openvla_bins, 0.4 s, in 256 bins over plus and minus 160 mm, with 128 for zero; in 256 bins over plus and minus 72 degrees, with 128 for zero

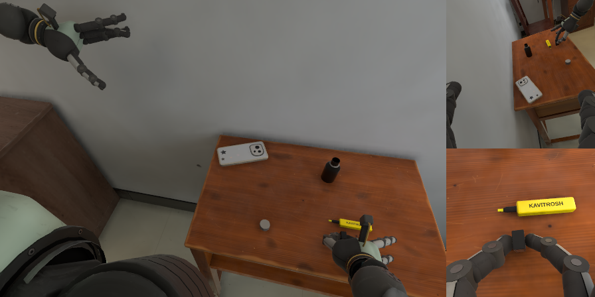R 306 228 626, 24 -2 97, 96 13 -24, 11, tips 0 -16 145, 23 102 129, 0 12 147, -23 102 129. L -270 -221 599, 94 32 11, -28 92 -27, 126, tips 0 76 145, 23 -100 131, 0 -74 147, -23 -100 131. Camera 1408, -5 -65 -76

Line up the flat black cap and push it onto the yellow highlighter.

122 115 114 126 124 124 0 128 145 118 128 122 133 128 103 110 128 122 133 128 128 128 128 128 128 255 128 128 128 128 128 128 128 128 128 128 128 128
